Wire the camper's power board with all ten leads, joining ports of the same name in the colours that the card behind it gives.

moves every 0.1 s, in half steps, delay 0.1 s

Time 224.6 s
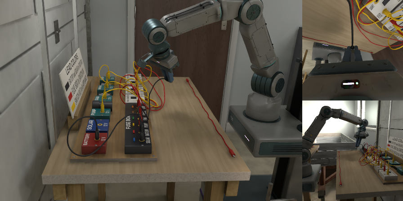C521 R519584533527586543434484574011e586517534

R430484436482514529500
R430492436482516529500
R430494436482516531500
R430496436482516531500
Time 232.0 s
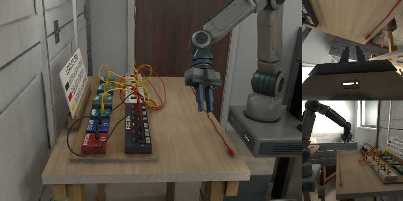C521 R546589466505576436591523535022e610505543

R555544490478524475500
R553548491480522475500
R550550493480522477500
R546552493483520479500e493506478
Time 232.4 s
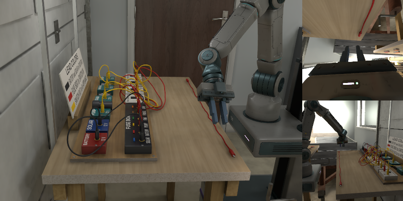C521 R558599464506565424598511517022e610504545

R544548493485516483500
R528532494491510491500
R510512499496504496500
hold
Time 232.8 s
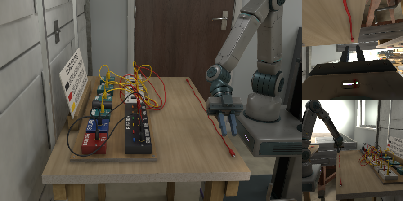C521 R565607462504557418600502506022e609506541

hold
R500512476
R501524454
R501534452
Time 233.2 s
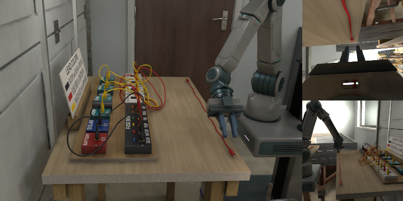C521 R565609459505556418600502507022e608506539

R500532468
R499530482500500500500
R501526490
R500516496
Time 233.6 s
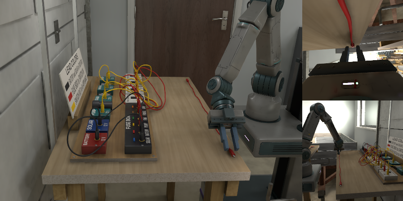C521 R565615453505557418600501507022e603510531

R500508500
hold
hold
R500502500500500500478
hold
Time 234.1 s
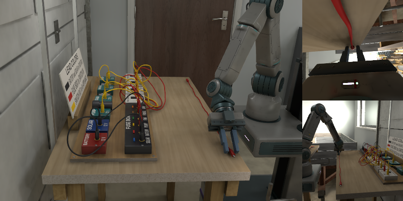C521 R565617452505556417600501507022e602511530

hold
hold
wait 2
R490474503506496506500
R484446505511490511500
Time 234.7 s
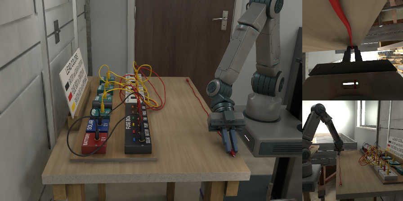C521 R565617452506556417600501507011e602511530

R477430512515482519500
R471434516520478523500
R463436518522478523500
R461438521520478523500
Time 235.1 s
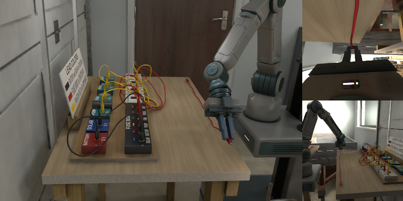C521 R561605455507565425597512519011e608507538

R459442521520476525500
R457446523522476525500
R456448525522478525500
R452454527522478525500
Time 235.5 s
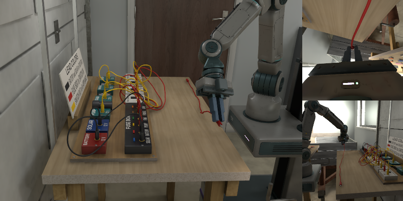C521 R552592459506577436590524537011e611505542

R450462527522478525500
R446468530522478523500
R444474530520478523500
R442478532520478525500
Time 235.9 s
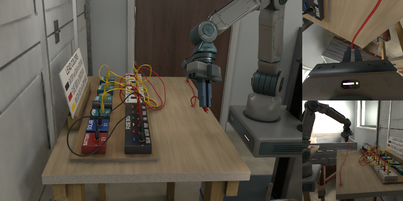C521 R542583465500587450578531554011e610505541

R444484532522476525500
R444488532522476525500e489510479
R442492532520478525500
R444494532520478525500
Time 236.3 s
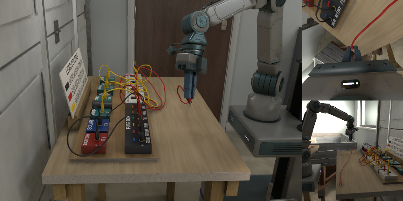C521 R530580472492593463562534571011e608507538

R442496534522478525500
R442498534522478525500
R444498534520478525500
R444498532520478525500
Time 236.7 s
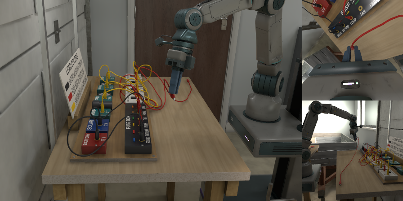C521 R518579479480595475543531585011e605508535

R444498532522478525500
R444500532522478525500
R446506534520478525500
R448512533520478525500
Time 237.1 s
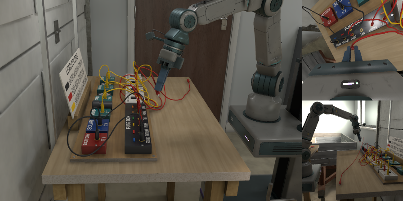C521 R506578486467593485524523594011e603510533

R454524529522478525500
R460536525522480525500
R471552520520480525500
R481560513520478523500
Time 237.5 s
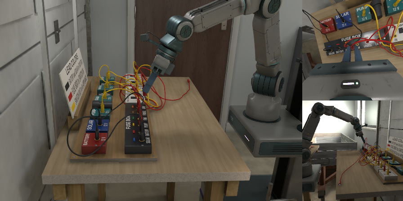C521 R497582491455589492507513599011e601511532

R492566507515484517500
R498566502509492509500
R500544502
R500516502
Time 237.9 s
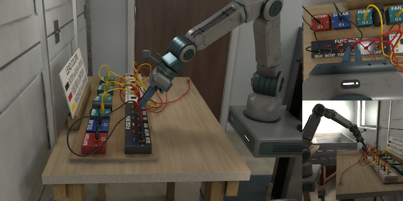C521 R494597494443582496493500600011e601513527

hold
hold
R500512500
R500522500
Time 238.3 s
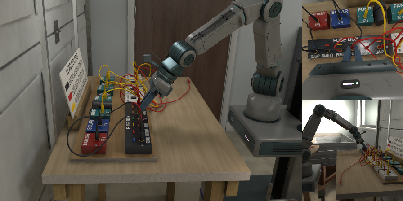C521 R494599494443582496493500600011e600513527

R500524500
R500516500
R502514500
R500514500
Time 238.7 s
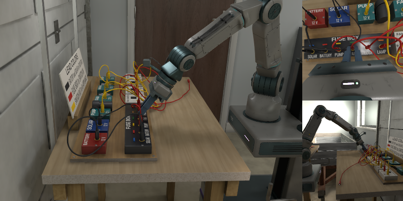C521 R494603494443582496493500600011e599515525

R500512500
hold
hold
R500514502
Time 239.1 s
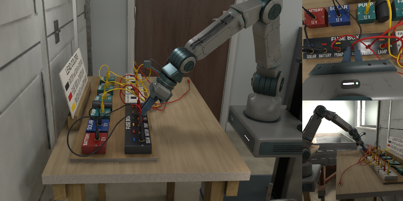C521 R494604494442581496493500600011e599515525

R500520502
R500526502
R500528502
hold
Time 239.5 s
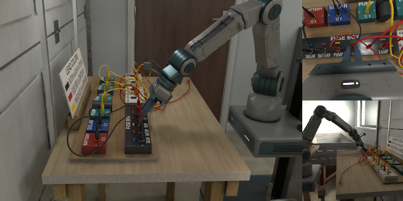C521 R494605493441581495493501600011e599515524

R500522502
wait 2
R500510502
R500498502
R500496502
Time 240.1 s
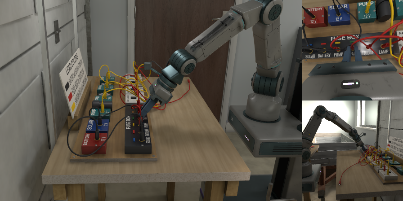C521 R494605493442581496493500600011e599515524

hold
hold
R500496502500500500511
hold
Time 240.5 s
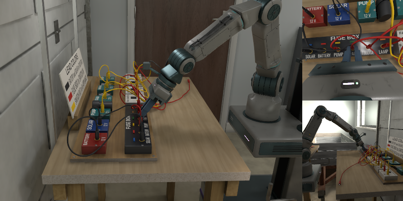C521 R494605493443582496493500600011e599515525

hold
hold
hold
hold
R520470505
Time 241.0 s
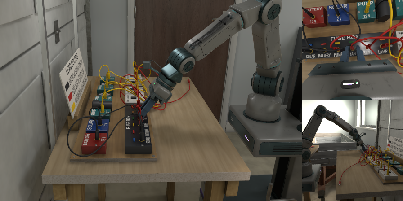C521 R494604494443582496493500600022e599515525

R541440513504498498500
R554420531511490489500
R551424547519482481500
R548432561523478476500
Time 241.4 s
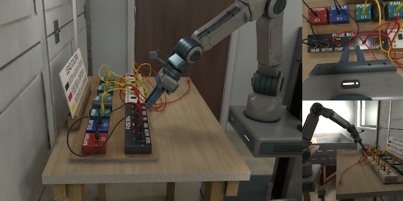C521 R501594497445584497490497599022e605510531

R549442573525476476500
R545458583527476476500
R544474593527476476500
R543488599526476474500
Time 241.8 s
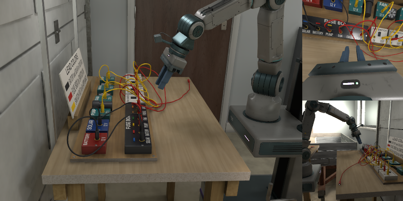C521 R509583509458591503475485596022e611504544

R541496602524478474500
R537502602525478476500
R537504602525476476500
R537506602527476476500
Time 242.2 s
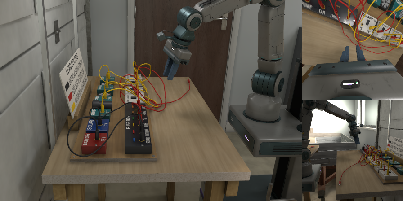C521 R519581532474595516454473585022e614502552

R537504602527478476500
R537504602527478476500
R537504602525478476500
R537504600525478476500
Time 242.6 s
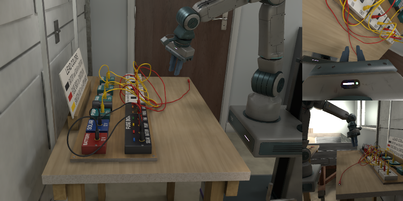C521 R527582553486594530436468570022e616501557

R537504602525478476500
R537504600525478476500
R537504602527478476500
R537506602527476476500
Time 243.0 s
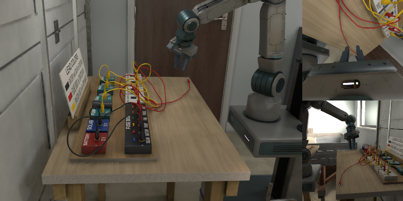C521 R535583574496589545420470553022e618501561

R537508600525476476500
R536514598525478476500
R534524596525478476500
R534536594527478478500
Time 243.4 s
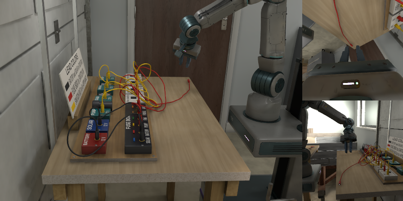C521 R543585595502580560409477533022e620500564

R534546588525478478500
R533558580525478478500e462506476
R531568574525478476500
R526570564523478480500
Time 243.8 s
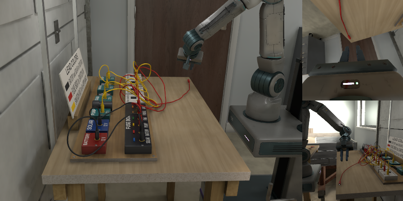C521 R550595614504568574402489515022e616501562

R524566559517484485500
R516544535509490491500
hold
hold
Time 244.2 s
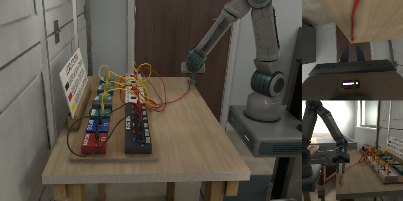C521 R555607625502557582400500502022e602505555

hold
hold
hold
R498512528500502500500
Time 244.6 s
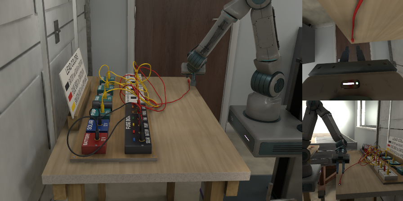C521 R555608625502557582400500502022e602505555

R499524552
R500532554500502500500
R500534538
R499532522
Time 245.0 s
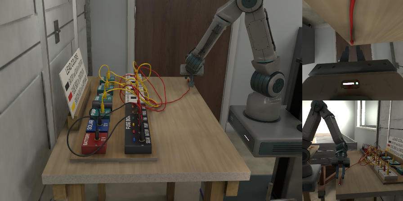C521 R555612634503557582400500503022e595508554

R501526512
R502516504
R500510502
R500504500
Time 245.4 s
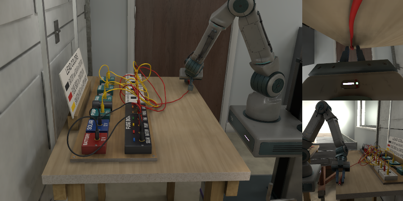C521 R555617637502557582400500503022e587511552

R500504500500500500478
hold
hold
R504504500498502498500
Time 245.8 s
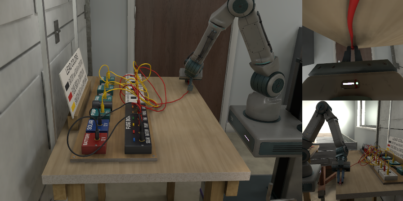C521 R554617636502556583400499503011e587512551

hold
hold
R498472494494504504500
R489438485487510511500
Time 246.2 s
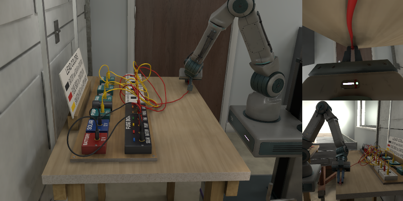C521 R554617636503557582400499504011e587512552

R480414471481516517500
R469412458477520520500
R463416448475522522500
R460420444475524524500
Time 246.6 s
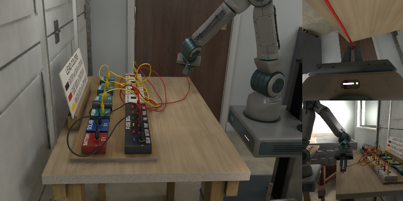C521 R551602631504567575402490515011e606503560

R458430439475524524500
R454438433475522524500
R451450427475522522500
R449462423477522522500
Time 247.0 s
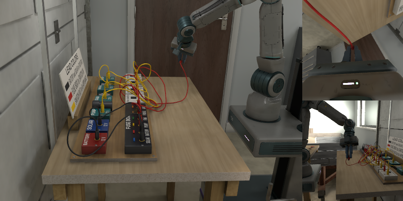C521 R541585617502581559410476536011e617501564

R447476421477524524500
R447486421475524524500
R449492419475522524500
R449494419475522524500
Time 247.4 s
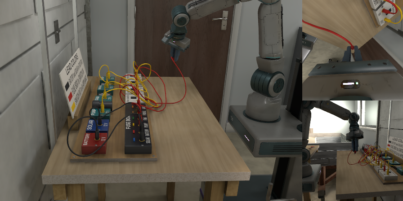C521 R530580600497590544422470555011e615501563

R449496419475522524500
R449496421475522524500
R449496419475522524500
R449496419475522524500
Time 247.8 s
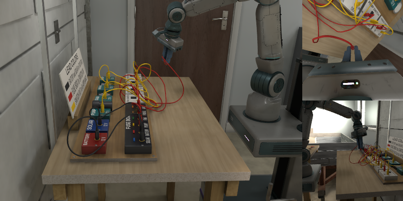C521 R519579583486595530437469571011e612502560

R449498421475522524500
R451498419473522524500e491504481
R453496421473522524500
R451496421475522524500
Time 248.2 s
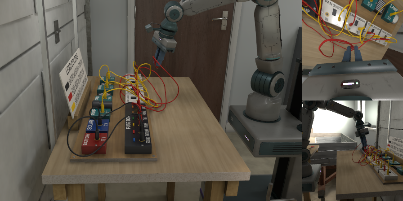C521 R509579568476595517453473584011e609503557

R451498421475522524500
R453502419475522524500
R455512423475522524500
R455528429475522524500
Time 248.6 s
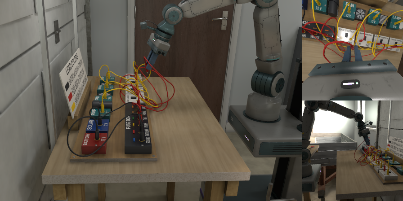C521 R498578550459591504474484595011e607504553

R464552442475522524500
R475572460477522524500
R489582481483516517500
R498578496491510509500
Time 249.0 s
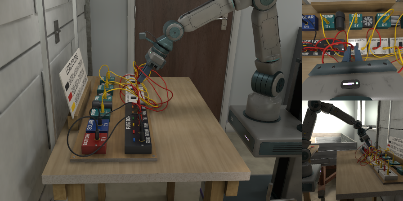C521 R491590538445584497491497600011e603505548

R502550504496504504500
hold
R502502502
hold
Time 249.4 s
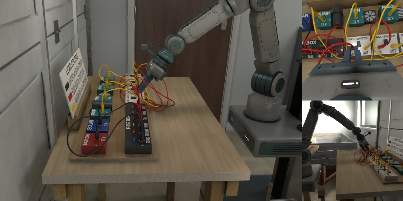C521 R491599539442582496493500600011e600507546

hold
hold
hold
hold
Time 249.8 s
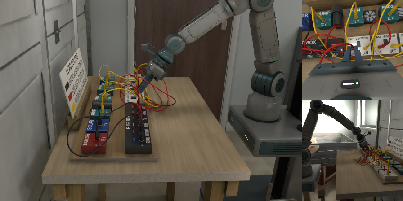C521 R491599539443582496493500600011e600507546

R500510498
R500522496
R500524498
R500518500
R500514502
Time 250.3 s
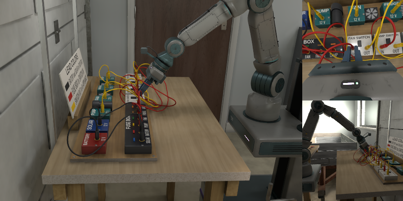C521 R491602538443582496493500600011e598507546

R500514500
R500512500
hold
hold
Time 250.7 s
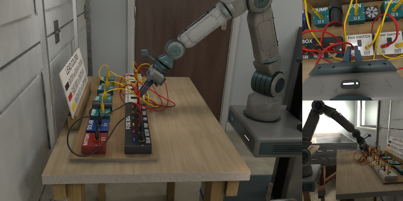C521 R491604538442581496493500600011e597508546

R500514500
R500520500
R500524500
R500526500
